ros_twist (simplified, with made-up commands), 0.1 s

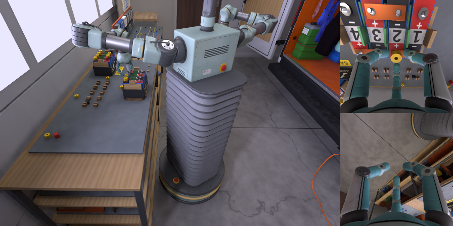R 328 -421 232, 0 0 -100, 33 94 0, 34, tips 0 -25 146, 22 12 147, -22 12 147. L 387 318 162, 0 0 -100, -100 -4 0, 36, tips 0 26 147, 23 -14 146, -22 -13 146. Base. Camera -691 615 729, 67 -39 -64, -50 -87 1

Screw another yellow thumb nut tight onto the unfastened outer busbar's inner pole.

right_twist: {linear: {x: 0.000, y: 0.000, z: 0.000}, angular: {x: 0.00, y: 0.00, z: 0.00}}
right_gripper: {position: 0.035}
right_thumb: {thumb_x: 0.000, thumb_y: 0.000, thumb_z: 0.000}
right_index: {index_x: 0.000, index_y: 0.000, index_z: 0.000}
right_middle: {middle_x: 0.000, middle_y: 0.000, middle_z: 0.000}
left_twist: {linear: {x: 0.000, y: 0.000, z: 0.020}, angular: {x: 0.00, y: 0.00, z: 0.00}}
left_gripper: {position: 0.036}
left_thumb: {thumb_x: 0.000, thumb_y: 0.000, thumb_z: 0.000}
left_index: {index_x: 0.000, index_y: 0.000, index_z: 0.000}
left_middle: {middle_x: 0.000, middle_y: 0.000, middle_z: 0.000}
cmd_vel: {linear: {x: 0.000, y: 0.000}, angular: {z: 0.00}}
